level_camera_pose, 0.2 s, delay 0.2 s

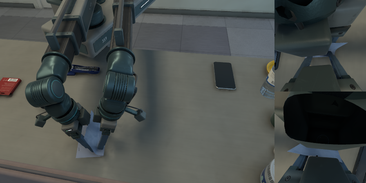R -168 578 324, 28 96 1, 4 0 -100, 58. L -143 573 328, -34 94 0, -2 0 100, 56. Camera 592, -4 74 67, 100 5 0
R458644331528596501504500400058 L464643332466594500498500600056

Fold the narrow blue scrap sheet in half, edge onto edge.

R454643331537593501502500400058 L464644332470595500498500600056
